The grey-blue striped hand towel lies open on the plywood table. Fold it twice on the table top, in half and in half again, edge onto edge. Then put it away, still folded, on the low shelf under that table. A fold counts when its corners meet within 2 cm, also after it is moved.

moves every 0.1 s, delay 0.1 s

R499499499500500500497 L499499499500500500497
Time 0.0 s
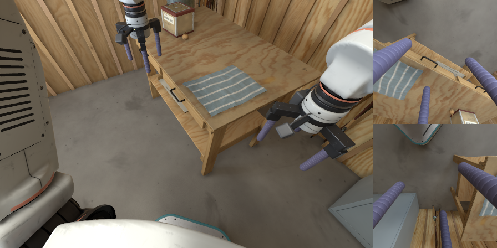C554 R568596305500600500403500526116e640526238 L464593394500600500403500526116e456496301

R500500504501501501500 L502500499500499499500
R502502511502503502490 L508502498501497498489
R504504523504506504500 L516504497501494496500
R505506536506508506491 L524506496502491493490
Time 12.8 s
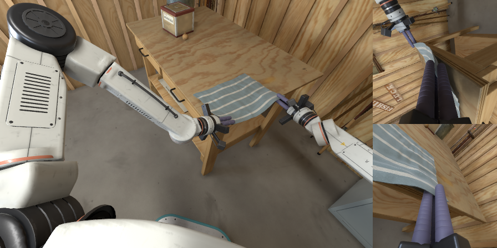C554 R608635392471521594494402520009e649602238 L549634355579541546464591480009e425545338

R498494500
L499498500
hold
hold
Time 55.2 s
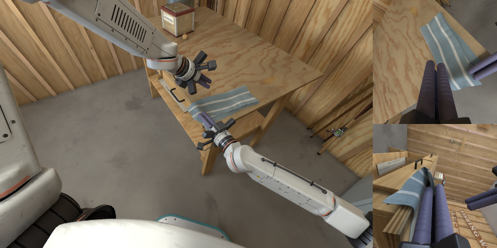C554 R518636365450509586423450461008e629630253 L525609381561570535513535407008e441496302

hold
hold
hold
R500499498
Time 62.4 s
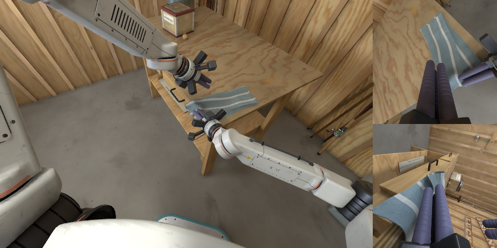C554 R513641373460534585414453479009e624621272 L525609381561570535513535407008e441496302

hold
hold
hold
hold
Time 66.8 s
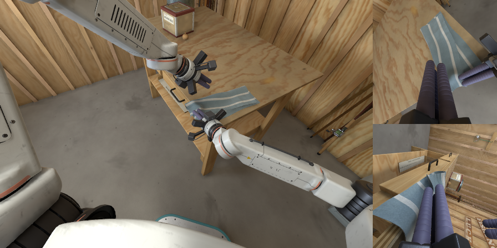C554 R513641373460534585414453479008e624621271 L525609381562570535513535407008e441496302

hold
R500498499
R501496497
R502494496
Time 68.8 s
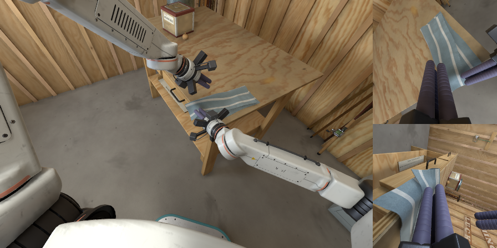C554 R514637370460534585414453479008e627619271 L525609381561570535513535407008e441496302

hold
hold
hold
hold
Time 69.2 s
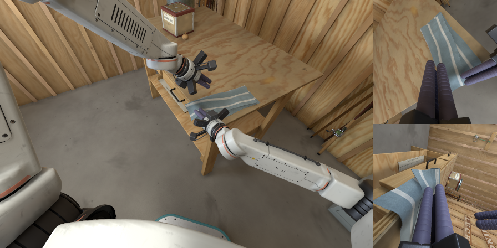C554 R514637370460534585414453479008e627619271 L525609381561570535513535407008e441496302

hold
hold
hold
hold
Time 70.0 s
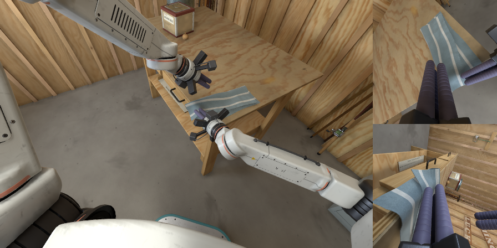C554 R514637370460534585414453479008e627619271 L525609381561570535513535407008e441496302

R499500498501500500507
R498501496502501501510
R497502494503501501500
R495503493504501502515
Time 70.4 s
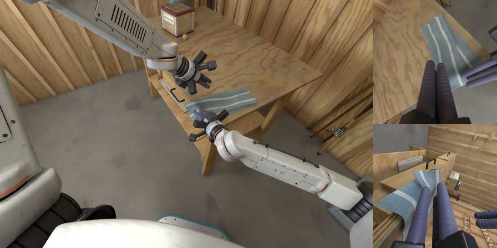C554 R514638369460532586415453478018e626620270 L525609381562570535513535407008e441496302

R494505491504502502500
R495505491505502502516e492519489
R495504494505501502500e493518489
R496504496504501502517
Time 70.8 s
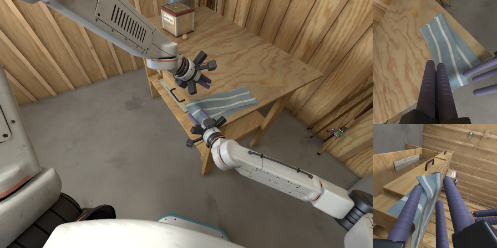C554 R512641366461526589415452477050e624627266 L525609381562570535513535407008e441496302

R497504499504501501500
R498504502504501501514
R498503504503501501500
R497503505502501501504
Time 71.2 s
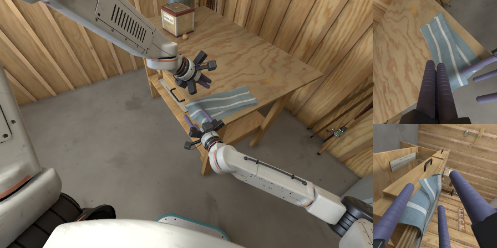C554 R511642367462520590416451476079e621632263 L525609381561570535513535407008e441496302

R496503508502501501500
R495502511
R494501515
R493501516e489503510
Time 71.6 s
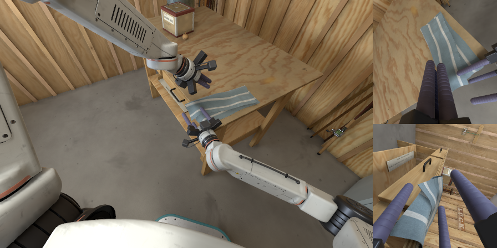C554 R509644371463518591416451476084e618634264 L525609381561571535513535407008e441496302

R493501515
R495501514 L500499499
R496499511
R497499507
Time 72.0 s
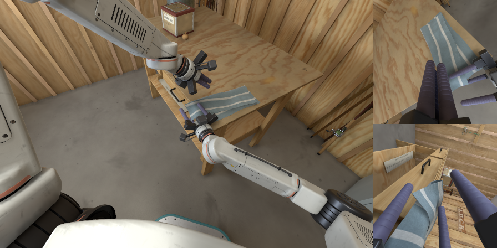C554 R506645378463518591416451476084e614635269 L525609381561570535513535407008e441496302

hold
hold
hold
hold
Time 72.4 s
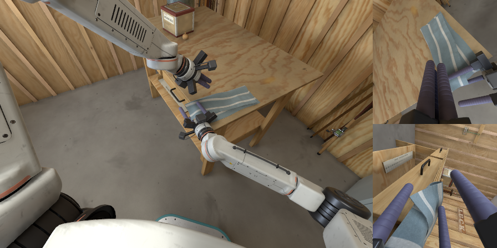C554 R505645380463518591416451476084e613635270 L525609381562570535513535407008e441496302

hold
hold
hold
hold
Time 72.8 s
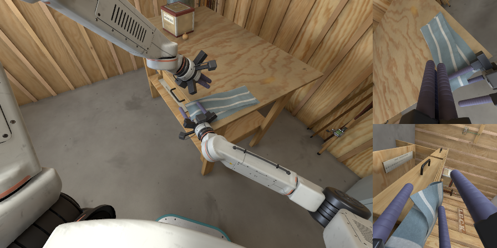C554 R506645380463518591416451476084e613635270 L525609381562570535513535407008e441496302

hold
hold
hold
hold
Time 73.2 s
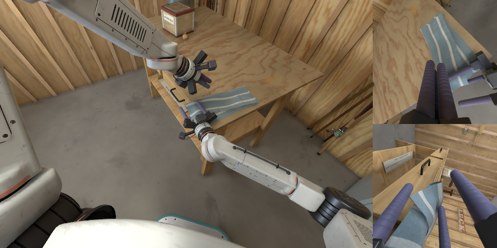C554 R506645380463518591416451476084e613635270 L525609381562570535513535407008e441496302

hold
hold
hold
hold
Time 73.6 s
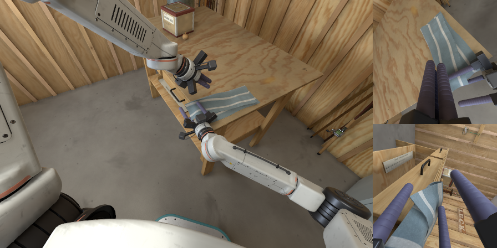C554 R506645380463518591416451476084e613635270 L525609381562570535513535407008e441496302

hold
hold
hold
hold
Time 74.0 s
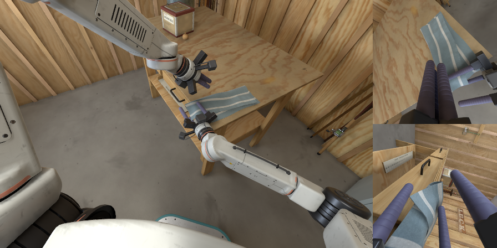C554 R506645380463518591416451476084e613635270 L525609381562570535513535407008e441496302

hold
hold
hold
hold
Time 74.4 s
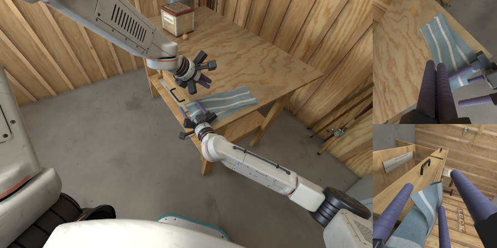C554 R506645380463518591416451476084e613635270 L525609381562570535513535407008e441496302

hold
R500499498
R501498496
R502497493
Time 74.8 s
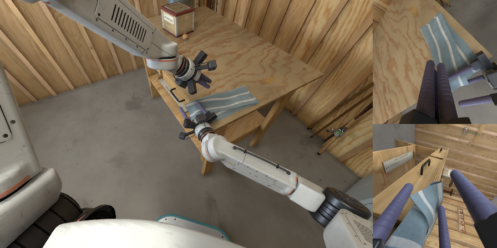C554 R506645379463518591416451476084e613635270 L525609381562570535513535407008e441496302

R502496492500500500495
R501495492
R500495493501500500486
R501496496
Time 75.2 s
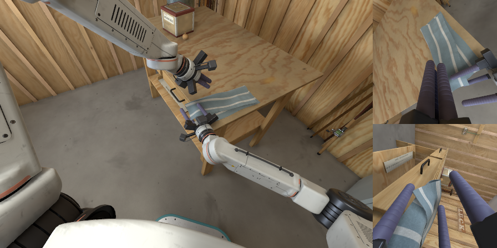C554 R506643376463518591416451475073e615634269 L525609381562570535513535407008e441496302

R501496498500500500491
R500495498
R500495498500500500491
R500495498
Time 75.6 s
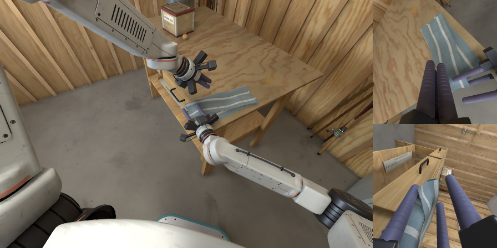C554 R506642375463518591416451475055e615633269 L525609381562570535513535407008e441496302

R500495499500500500494
R500496499
R500497499500500500495e499502499
R500498499
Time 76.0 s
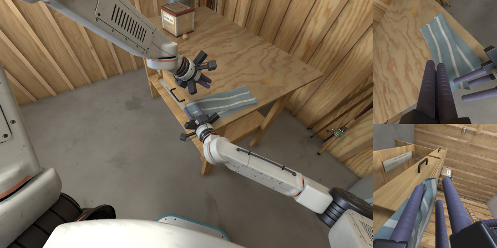C554 R507640375463518591416451476041e616632270 L525609381562570535513535407008e441496302

R500499500500500500491
R501499501
R501500501501500500489
R501500502
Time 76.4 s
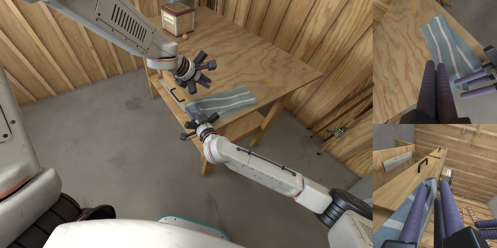C554 R507640376463518591416451476026e616633269 L525609381562570535513535407008e441496302

R501500501500500500490
R501500500
R501501500500500500495
R501501500500500500495
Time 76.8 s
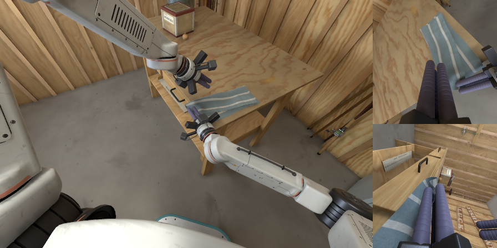C554 R507641376463517591416451475010e616633269 L525609381562570535513535407008e441496302

R501500499500500500495
hold
hold
hold
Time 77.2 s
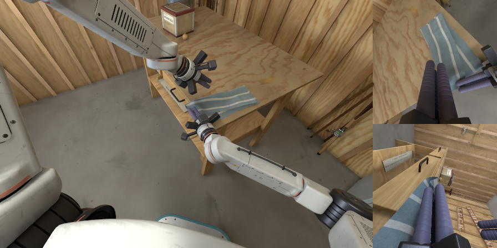C554 R508641376463518591416451475009e616633269 L525609381562570535513535407008e441496302

hold
hold
R500498498
R501497497
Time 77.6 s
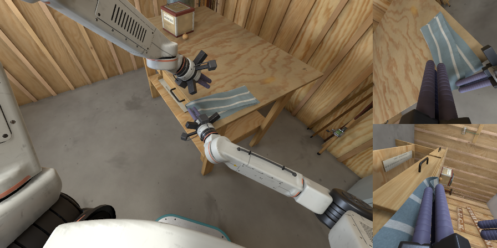C554 R508641376463518591416451475009e616633269 L525609381562570535513535407008e441496302

R503496495
R504495493
R504494492
R504494492
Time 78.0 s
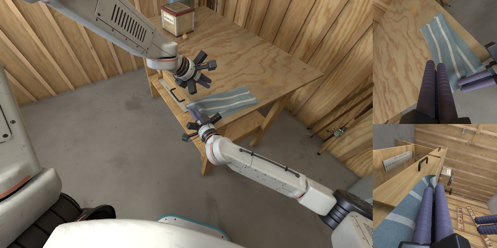C554 R509639374463518591416451475009e618632268 L525609381562570535513535407008e441496302

R503495494
R501496496
hold
hold
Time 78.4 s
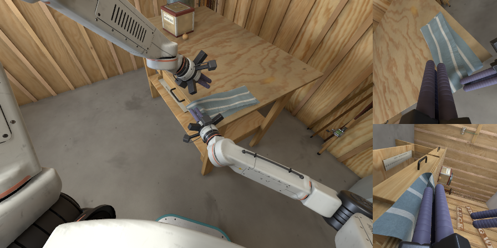C554 R510638372463518591416451475009e619631267 L525609381562570535513535407008e441496302

hold
hold
hold
hold
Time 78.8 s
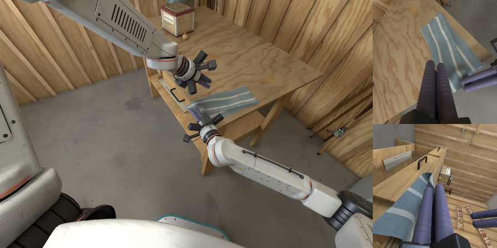C554 R510638372463518591416451475009e619631267 L525609381562570535513535407008e441496302

R500499499
hold
hold
hold
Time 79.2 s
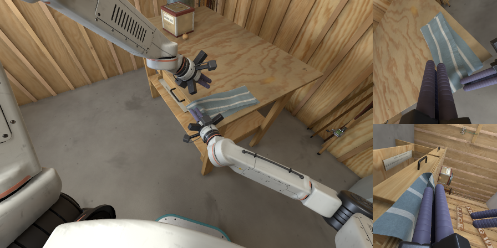C554 R510638372463518591416451475009e619631267 L525609381562570535513535407008e441496302

hold
hold
hold
hold
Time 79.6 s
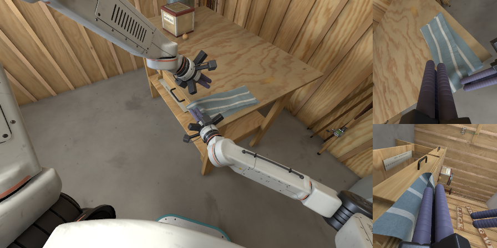C554 R510638372463518591416451475008e619631267 L525609381562570535513535407008e441496302

hold
hold
hold
hold
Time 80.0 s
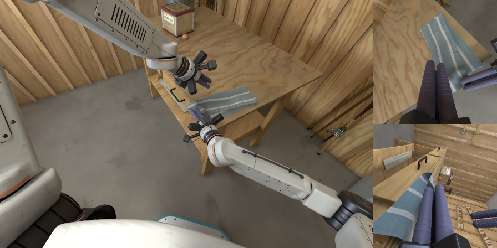C554 R510638372463518591416451475008e620631267 L525609381562570535513535407008e441496302

hold
hold
hold
hold
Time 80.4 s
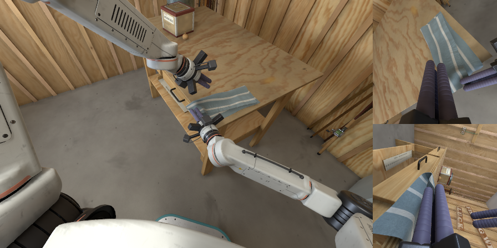C554 R510638372463518591416451475008e620631267 L525609381562570535513535407008e441496302

hold
R501498497
R501498495
R502497493
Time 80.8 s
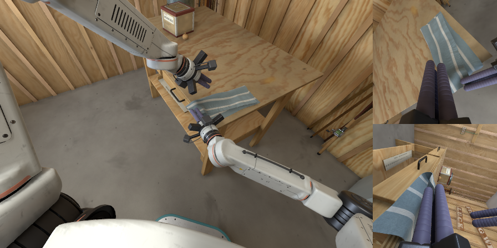C554 R510638372463518591416451475008e620631267 L525609381562570535513535407008e441496302

R503496491
R503496489e504501492
R503497488
R503497488
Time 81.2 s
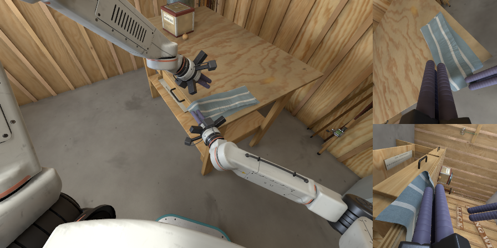C554 R512637368463518591416451475008e622631264 L525609381562570535513535407008e441496302

R504498489
R503498489
R503500489
R503501488
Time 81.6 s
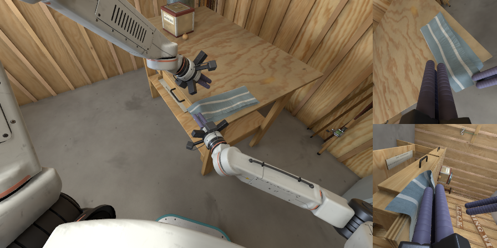C554 R513636363463518591416451475008e624631261 L525609381562570535513535407008e441496302

R503502488
R503503489
R502502490e502504491
R501501492
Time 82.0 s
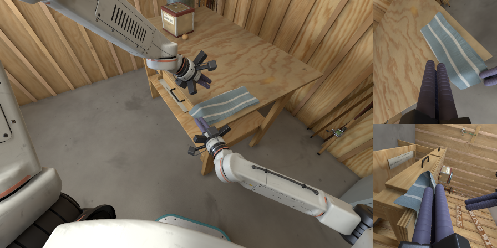C554 R515638358463518591416451475008e626631258 L525609381562570535513535407008e441496302

R501500495
R500500497
hold
hold
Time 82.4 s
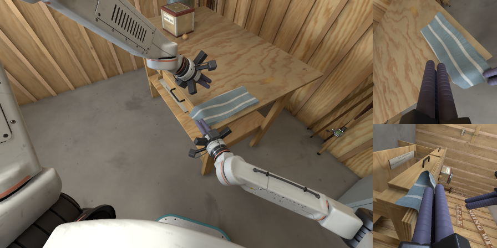C554 R515638357463518591416451475008e627632255 L525609381561570535513535407008e441496302

hold
hold
hold
hold
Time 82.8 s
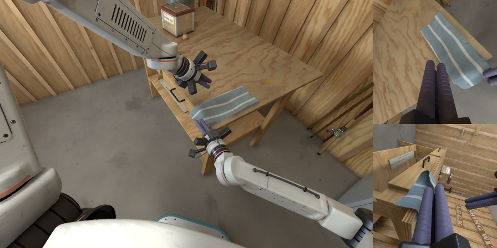C554 R515638357463518591416451475008e627632255 L525609381561570535513535407008e441496302

hold
hold
hold
hold
